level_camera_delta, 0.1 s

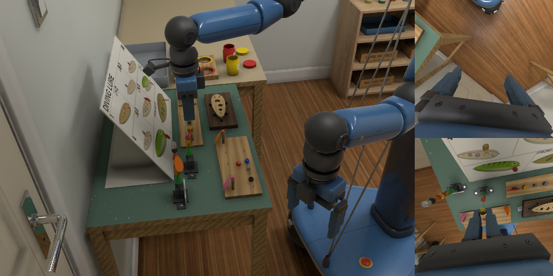R -80 620 899, 0 100 0, -10 0 99, 14. L 186 682 590, 0 100 0, 65 0 -76, 94. Camera 814, -3 62 79, 100 5 0

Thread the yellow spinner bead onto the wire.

R500511500500500500496 L500500500
